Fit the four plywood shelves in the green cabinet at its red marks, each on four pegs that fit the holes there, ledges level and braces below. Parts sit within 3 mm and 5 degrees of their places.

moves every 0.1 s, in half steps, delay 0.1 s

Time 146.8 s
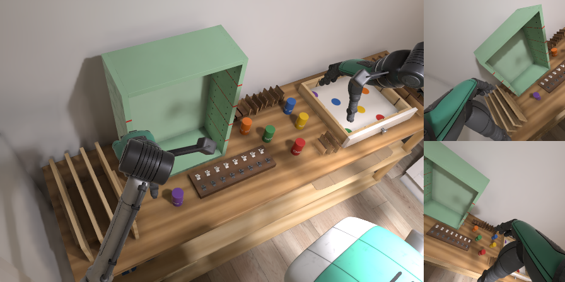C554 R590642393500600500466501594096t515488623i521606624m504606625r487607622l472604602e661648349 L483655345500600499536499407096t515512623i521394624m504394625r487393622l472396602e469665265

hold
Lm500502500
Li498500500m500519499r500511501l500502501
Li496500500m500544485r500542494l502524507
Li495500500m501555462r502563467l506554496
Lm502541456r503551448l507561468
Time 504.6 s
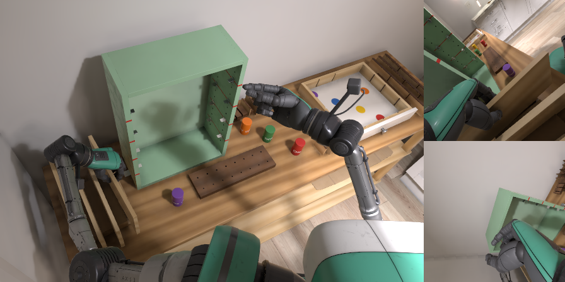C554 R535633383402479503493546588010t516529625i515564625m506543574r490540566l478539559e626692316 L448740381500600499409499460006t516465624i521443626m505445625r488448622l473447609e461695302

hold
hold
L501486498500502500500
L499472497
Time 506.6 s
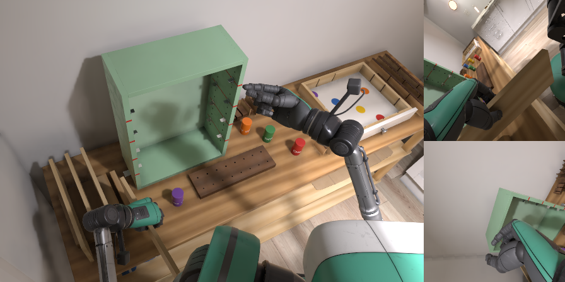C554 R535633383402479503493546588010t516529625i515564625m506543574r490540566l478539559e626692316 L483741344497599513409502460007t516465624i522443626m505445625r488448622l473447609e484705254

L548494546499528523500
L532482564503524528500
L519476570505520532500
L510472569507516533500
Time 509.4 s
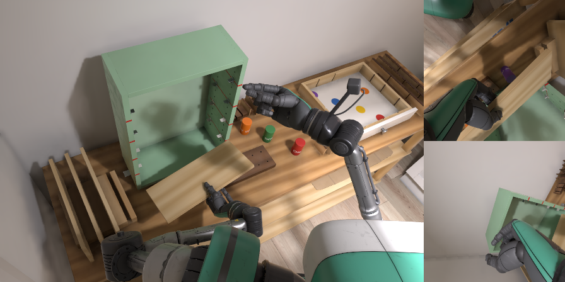C554 R535633383402479503493546588010t516529625i515564625m506543574r490540566l478539559e626692317 L522738377449505586502400507007t516466624i522443626m504445625r488448622l473447609e472703313

L490500522501506517500
L483502532
L483502529
L490502519
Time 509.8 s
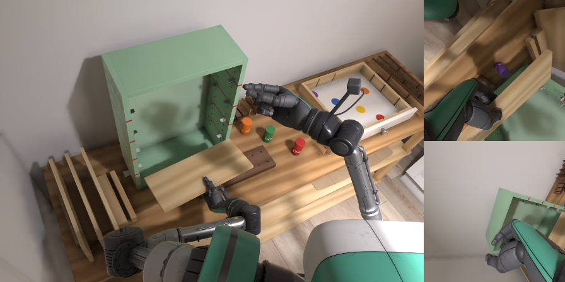C554 R535633383402479503493546588010t516529625i515564625m506543574r490540566l478539559e626692317 L520738382452500588512401507007t516466624i522443626m504445625r488448622l473447609e473702315

L494498508
hold
hold
hold
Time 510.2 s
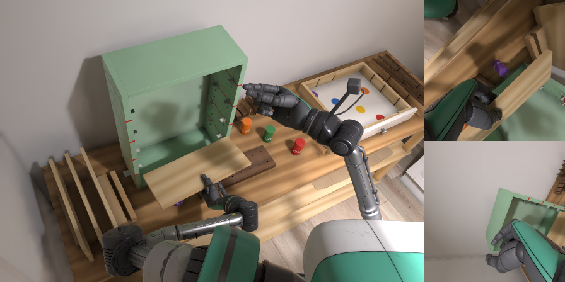C554 R535633383402479503493546588010t516529625i515564625m506543574r490540566l478539559e626692317 L519738384452501588512401507007t516466624i522443626m504445625r488448622l473447609e472701316

L498498503502502501500
L495496504501506503500
L493494503499510504500
L491494503499510504500
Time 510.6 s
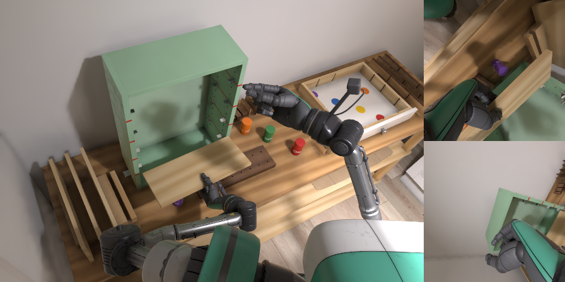C554 R535633383402479503493546588010t516529625i515564625m506543574r490540566l478539559e626692317 L518738385455500589513401507007t516466624i522443626m504445625r488448622l473447609e471700316

L491498511
L488500518
L486502529
L481504536
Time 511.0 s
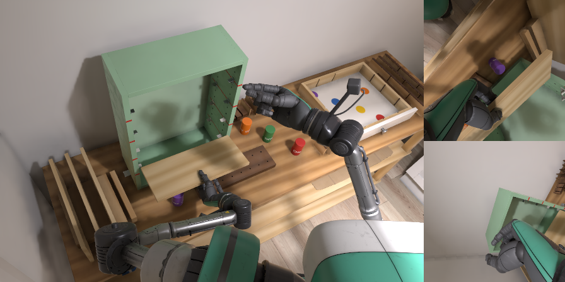C554 R535633383402479503493546588010t516529625i515564625m506543574r490540566l478539559e626692317 L516738388458500591514401507007t516466624i522443625m504445625r488448622l473447609e469698316

L478506541
L474506547
L470506552
L470508557
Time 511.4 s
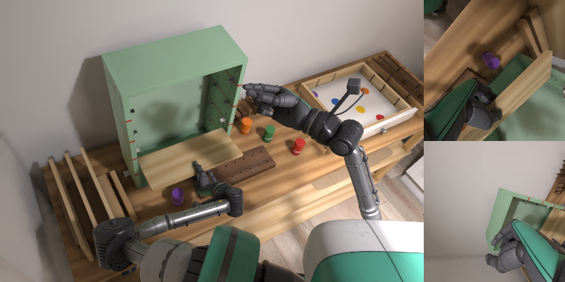C554 R535633383402479503493546588010t516529625i515564625m506543574r490540566l478539559e626692317 L510740397458500591514401507007t516466624i522443626m504445625r488448622l473447609e468696318

L468508560
L466508562
L469506558
L472506553
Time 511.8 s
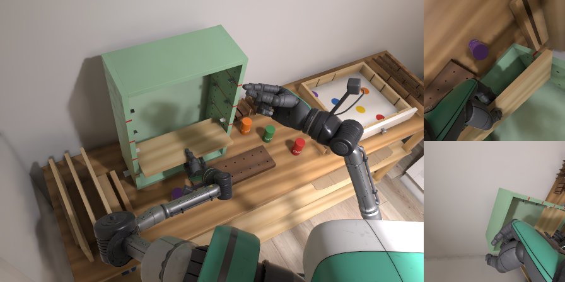C554 R535633383402479504493546588010t516529625i515564625m506543574r490540566l478539559e626692317 L503742411458500591515401507007t516466624i522443625m504445625r488448622l473447609e468695321

L476506544
L481504536
L485502526
L491500518
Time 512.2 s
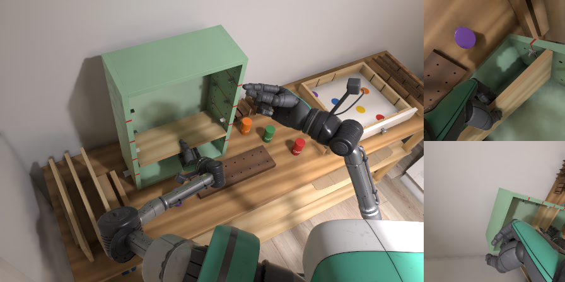C554 R535633383402479503493546588010t516529625i515564625m506543574r490540566l478539559e626692317 L498744420458500591514401507007t516466624i522443625m504445625r488448622l473447609e470694324

L494498508
hold
L501498498
hold
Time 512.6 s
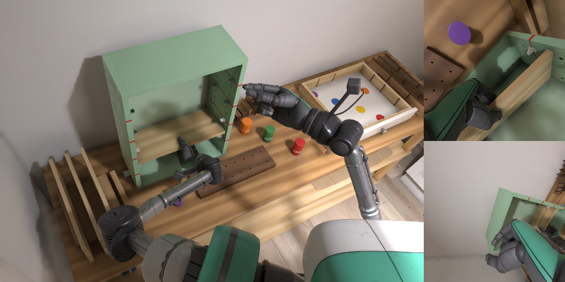C554 R535633383402479503493546588010t516529625i515564625m506543574r490540566l478539559e626692317 L497744422458500591514401507007t516466624i522443625m504445625r488448622l473447609e471694324

hold
hold
L500500500504500498500
L499504502506500494500
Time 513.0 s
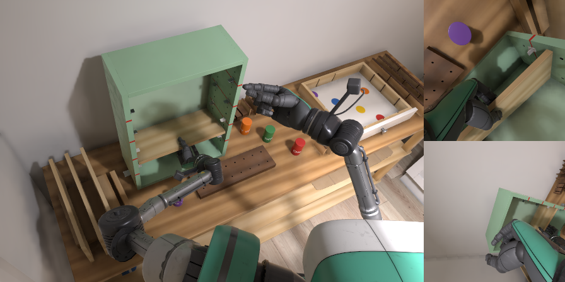C554 R535633383402479503493546588010t516529625i515564625m506543574r490540566l478539559e626692317 L497744422458500591514401507007t516466624i522443625m504445625r488448622l473447609e471694324

L499510502
L500512500
L501514498500500500500
L501514498
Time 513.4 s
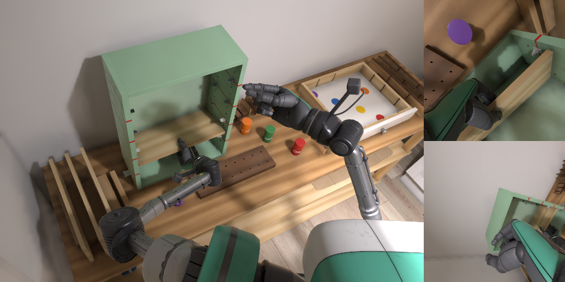C554 R535633383402479503493546588010t516529625i515564625m506543574r490540566l478539559e626692317 L497747422458499591512401505007t516466624i522443625m504445625r488448622l473447609e471695324

L501512498
L501512498
L501512498
L501510496
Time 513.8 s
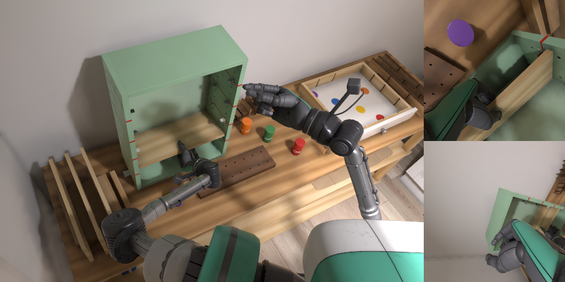C554 R535633383402479503493546588010t516529625i515564625m506543574r490540566l478539559e626692317 L497750422458500591512401505007t515466624i522443625m504445625r488448622l473447609e472696324

L498506496
L496502495
L495500497
L497500498499500502500
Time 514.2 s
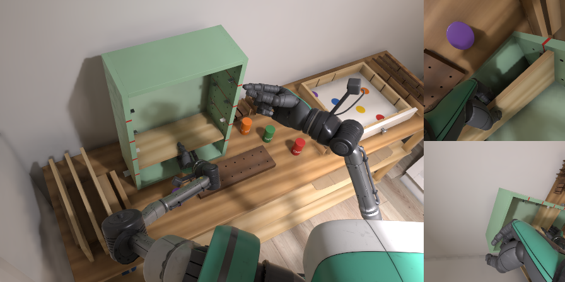C554 R535633383402479503493546588010t516529625i515564625m506543574r490540566l478539559e626692317 L497752422458500591512401505007t515466624i522443625m504444625r488447622l473447609e472697323

L498502499
L499506497498498503500
L500506500
L502506501499500502500
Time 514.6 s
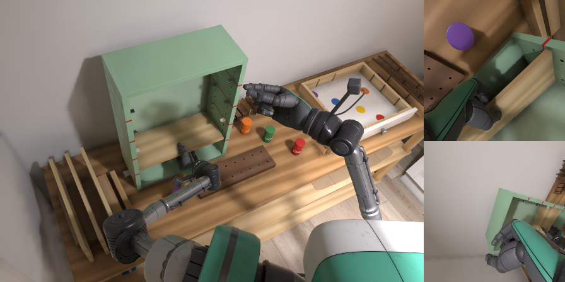C554 R535633383402479503493546588010t516529625i515564625m506543574r490540566l478539559e626692316 L497753422457500590513401506007t515465624i521443625m504444625r488447622l473447609e473697324

hold
hold
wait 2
L500498500
hold
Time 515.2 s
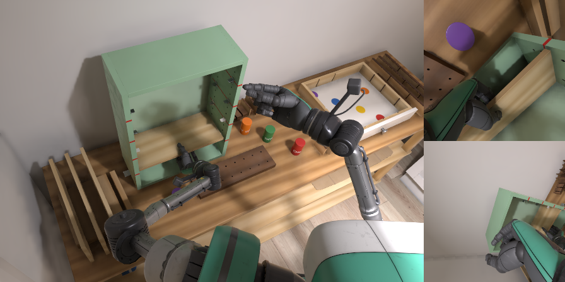C554 R535633383402479503493546588010t516529625i515564625m506543574r490540566l478539559e626692317 L497753422458500591514401506007t515466624i521443625m504445625r488447622l473447609e473698324

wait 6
Lt500486496i499509497m500503499r500503499
Lt500496499i500503499m500501500r500501500
Lt500501500i500499500m500499500r500499500l500499500
Lt500501500i500499500m500499500r500499500l500498500
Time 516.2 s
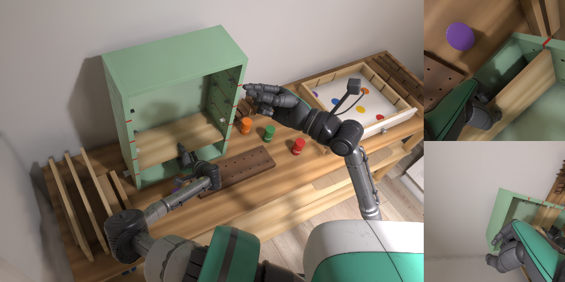C554 R535633383402479503493546588010t516529625i515564625m506543574r490540566l478539559e626692317 L497753422458500591514401507008t515466624i522442626m504444626r487447622l473447609e473697324

Lt500502500i500498500m500498500r500498500l500497500
Lt500502500i500498500m500497500r500497500l500497500
Lt500506500i500494500m500492500r500492499l500493500
Li500493500m500491500r501492499l500487500
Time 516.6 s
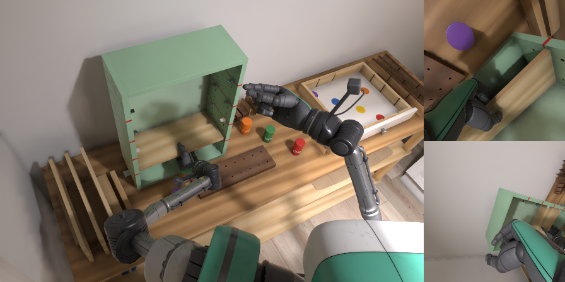C554 R535633383402479503493546588010t516529625i515564625m506543574r490540566l478539559e626692317 L497753422458500591514401506013t515469624i522440626m504441626r487444622l473444609e473697324

Lr500491499l500489500
Lt500501500r500493500l500492500
Lr500496500
hold
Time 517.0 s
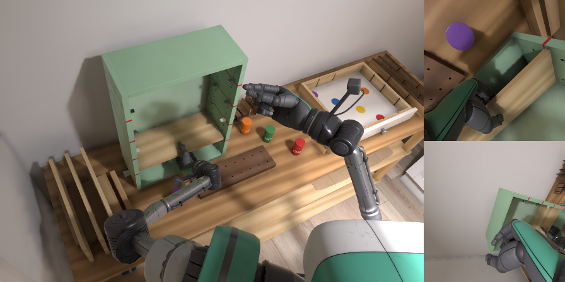C554 R535633383402479503493546588010t516529625i515564625m506543574r490540566l478539559e626692317 L497753422458500591514401507025t515473624i522433626m504433626r487433621l473432609e473697324

L502500497
L507502486
L516504472
L525502454
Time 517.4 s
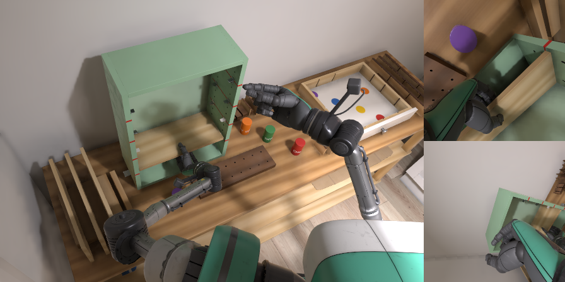C554 R535633383402479503493546588010t516529625i515564625m506543574r490540566l478539559e626692317 L498753420458500591514401507025t515473624i522433626m504433626r488433621l473431609e473698323

L534500441
L537498436
L538492439501504498500
L533476450507516497500
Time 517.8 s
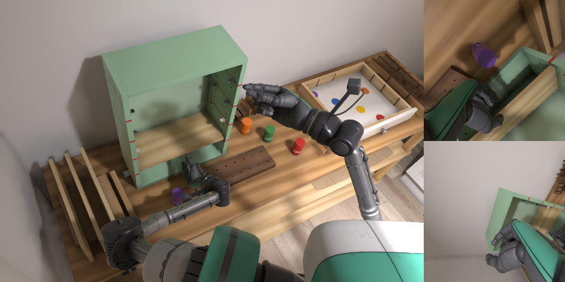C554 R535633383402479503493546588010t516529625i515564625m506543574r490540566l478539559e626692317 L505753407458500591514401507025t515473624i522433626m504433626r488433621l473431609e472699320

L523464465509528497500
L505464474511534498500
L490470479510538499500
L476480479506538502500
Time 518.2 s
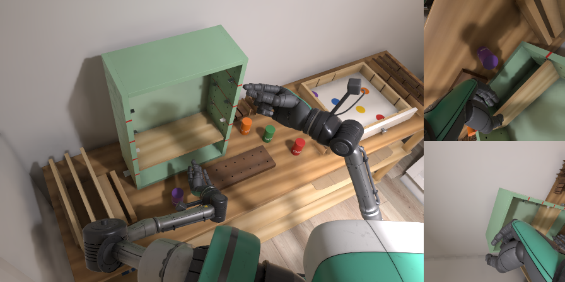C554 R535633383402479503493546588010t516529625i515564625m506543574r490540566l478539559e626692317 L509746400478495597512401497025t515473624i522433626m504433626r488433621l473431609e463692316

L464486479502538501500
L454492479498538503500
L449494479494538506500
L445496478488536507500
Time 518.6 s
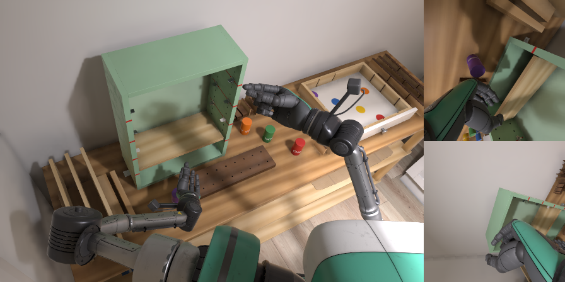C554 R535633383402479503493546588010t516529625i515564625m506543574r490540566l478539559e626692317 L502743396507495600512401494025t515473624i522433626m504433626r488433621l473431609e451671314

L439498479486534507500
L437496480481532507500
L437494480477528509500
L437490480475526512500
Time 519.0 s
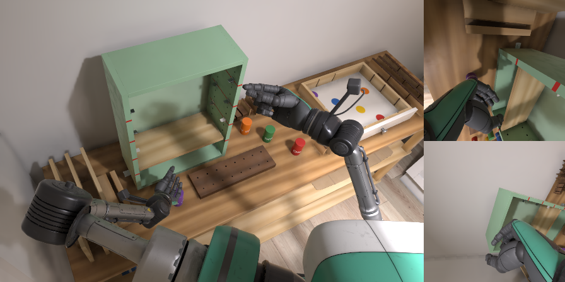C554 R535633383402479503493546588010t516529625i515564625m506543574r490540566l478539559e626692316 L490743391531508595516401503025t515473624i522433626m504433626r488433621l473431609e449647315

L438488481474524514500
L437486480472520517500
L434482480472518520500
L437480480472518520500
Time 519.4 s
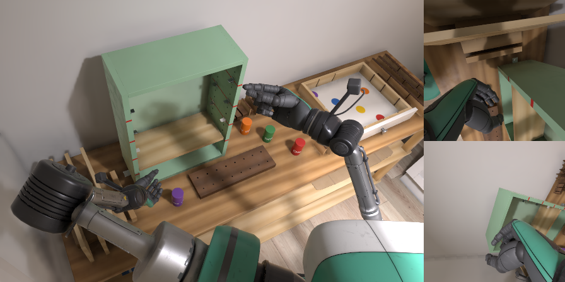C554 R535633383402479503493546588010t516529625i515564625m506543574r490540566l478539559e626692317 L476741386544531584529406519025t515473624i522433626m504433626r488433621l473431609e452630314

L438478481474516521500
L437476482473514523500
L438474485473514523500
L436472484473514523500
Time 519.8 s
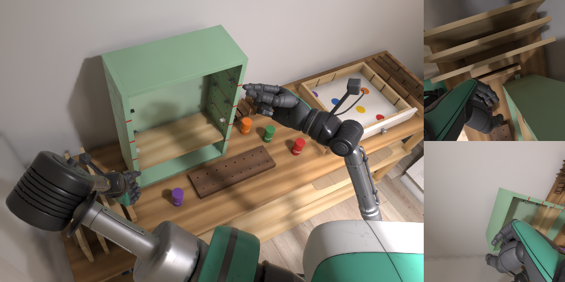C554 R535633383402479503493546588010t516529625i515564625m506543574r490540566l478539559e626692317 L462737381546554570547418533025t515473624i522433626m504433626r488433621l473431609e455619312

L434472483475514524500
L434474480475514524500
L432474479475512524500
L432474479473512526500
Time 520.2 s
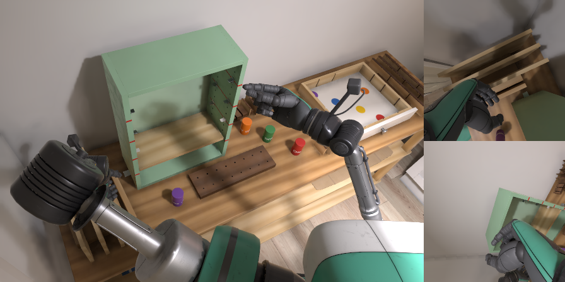C554 R535633383402479503493546588010t516529625i515564625m506543574r490540566l478539559e626692317 L447732376541574553564435542025t515473624i522433626m504433626r488433621l473431609e459613312

L435478479473512526500
L438480478473510526500
L439482476473510526500
L442486476473512526500
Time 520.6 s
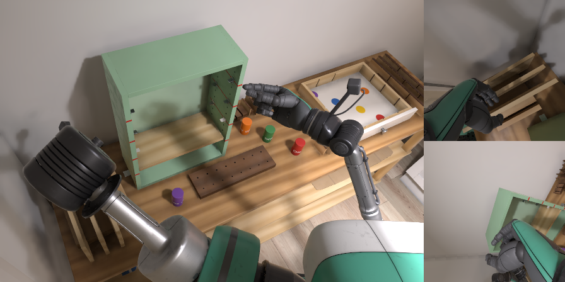C554 R535633383402479503493546588010t516529625i515564625m506543574r490540566l478539559e626692317 L433727371529590533578458547025t515473624i522433626m504433626r488433621l473431609e463609316

L446488476473512526500
L453492476475510527500
L459496478475510527500
L466502480476512525500e530510549
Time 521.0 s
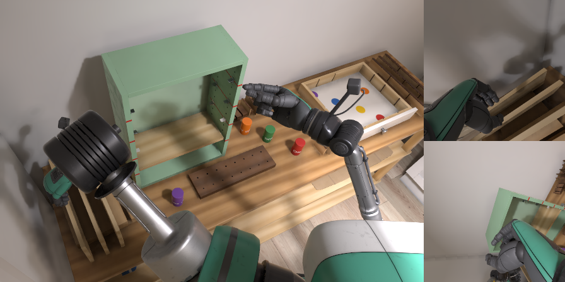C554 R535633383402479503493546588010t516529625i515564625m506543574r490540566l478539559e626692317 L421725365512598513587483546025t515473624i522433626m504433626r488433621l473431609e468609323

L473514482478512522500
L486534488487508513500
L494548494496504507500
L498544496
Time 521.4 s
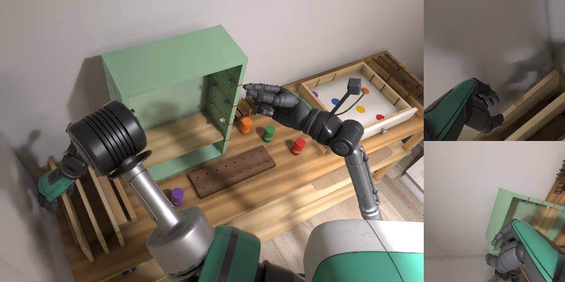C554 R536633383402479504493546588010t516529625i515564625m506543574r490540566l478539559e626692317 L416730361500600499592500540025t515473624i522433626m504433626r488433621l473431609e472613333

L501530498
L503512499501498498500
hold
L500498500
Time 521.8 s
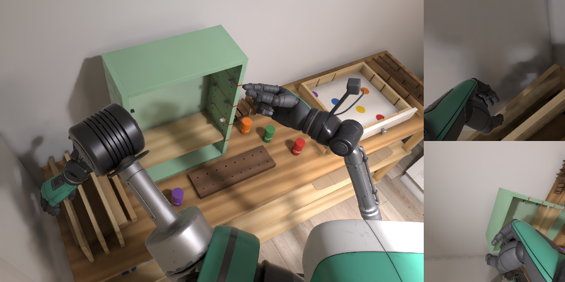C554 R535633383402479503493546588010t516529625i515564625m506543574r490540566l478539559e626692317 L416736361500600500591500541025t515473624i522433626m504433626r488433621l473431609e471618335

L500500500
hold
L501502506502502501500
L503504509
L503512507
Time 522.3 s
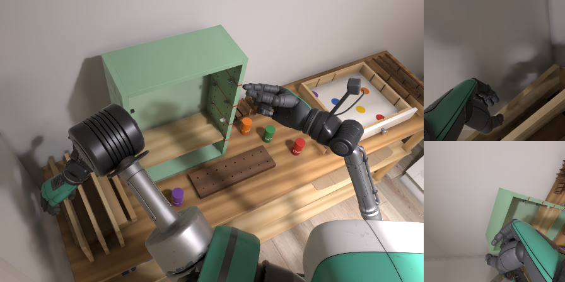C554 R535633383402479503493546588010t516529625i515564625m506543574r490540566l478539559e626692317 L416736362499600500592500540025t515473624i522433626m504433626r488433621l473431609e471618335

L501522503
L500536500
L500546500
L498546499
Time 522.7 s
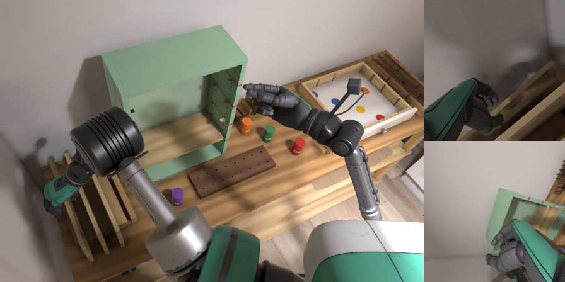C554 R535633383402479503493546588010t516529625i515564625m506543574r490540566l478539559e626692317 L416741363499600500592501540025t515473624i522433626m504433626r488433621l473431609e470622337

L498536499
L500524500
L502514501
L500506500
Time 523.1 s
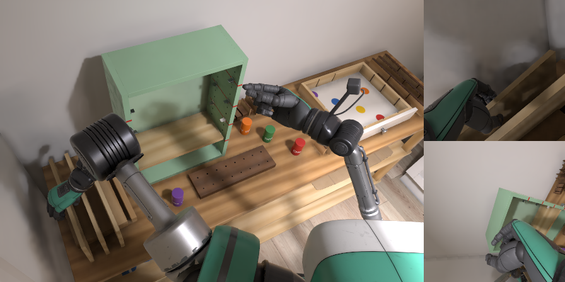C554 R535633383402479503493546588010t516529625i515564625m506543574r490540566l478539559e626692317 L416749363499600500592501540025t515473624i522433626m504433626r488433621l473431609e468629339

hold
L501500498
hold
Lt500496500i499505499m500505499r500503500l500503500
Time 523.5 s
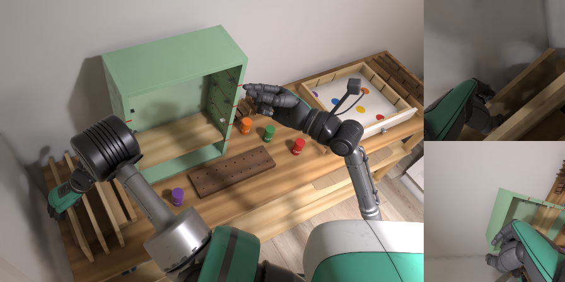C554 R535633383402479503493546588010t516529625i515564625m506543574r490540566l478539559e626692317 L416750363499600500592501540025t515473624i522433626m504433626r488433621l473431609e468630339

Lt500495500i499507499m500506499r500504500l500505500
Lt500495500i500506500m500506500r500504500l500505500
Lt500496500i500504500m500505500r500504500l500505500
Lt500496500i500504500m500505500r500504500l500505500
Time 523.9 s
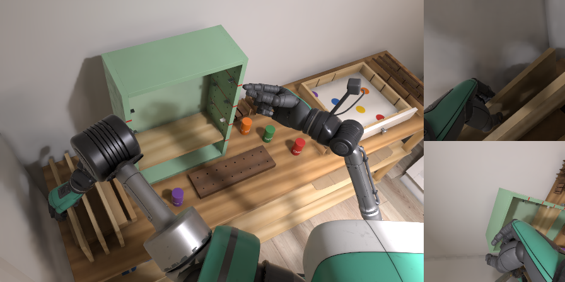C554 R535633383402479503493546588010t516529625i515564625m506543574r490540566l478539559e626692317 L416750363499600500592501540015t515469624i521439625m504439625r488436621l472435609e468630339

Lt499496500i500505500m500505500r500504500l500505500
Lt499498500i500501500m500505500r500504500l500505500
Lt500501500i500499500m500503500r500504500l500505500
Lt501490497i500505498m500502499r500507500l500505500
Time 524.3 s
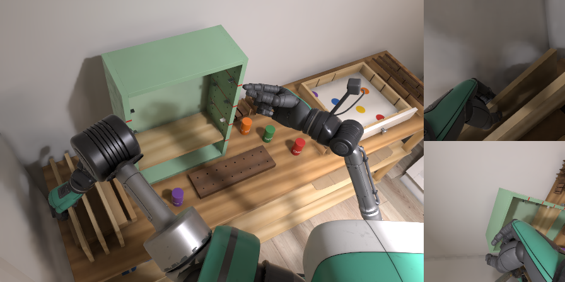C554 R535633383402479503493546588010t516529625i515564625m506543574r490540566l478539559e626692317 L416750363499600500592501540009t515467625i521442626m504444626r488441621l472441609e468630339

Lt502482494i499510497m500503498
Lt502477491i499512496m500505497
Lr500503499
L500498500i500512496m501506497r500504498l500501500
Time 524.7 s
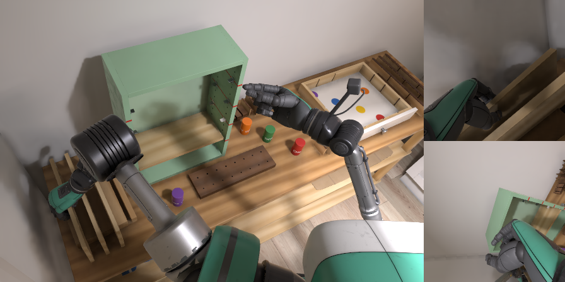C554 R535633383402479503493546588010t516529625i515564625m506543574r490540566l478539559e626692317 L416750363499600500592501540007t516465624i521442626m504444626r487446622l472446609e468630339

L500490500t502479492i500513495
L502480501r501504498
L502468501e512474501
L500458500
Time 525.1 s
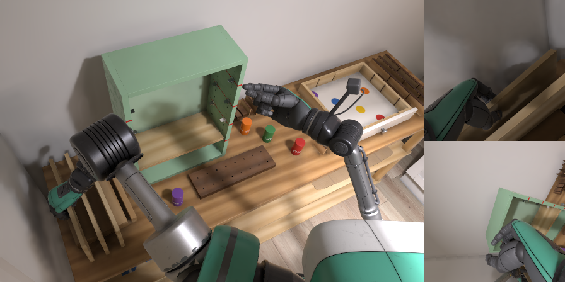C554 R535633383402479503493546588010t516529625i515564625m506543574r490540566l478539559e626692317 L416749363499600500592500540007t516465624i522443626m504444625r487447622l472447609e468628339

L503448499
L501450498
L500468500
hold
